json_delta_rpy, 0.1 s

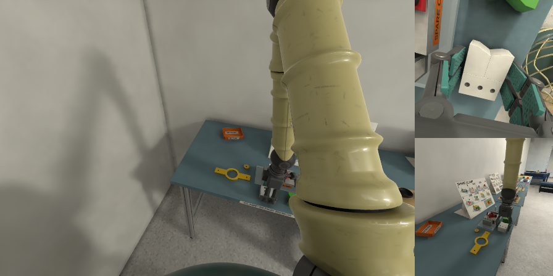R 415 -460 26, 0 -1 -100, -76 65 -1, 66. Base. Camera 129 -34 699, 72 -30 -63, -39 -92 0

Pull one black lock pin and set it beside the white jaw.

{"arm": {"position": {"x": 0.9, "y": -0.4, "z": 3.0}}}
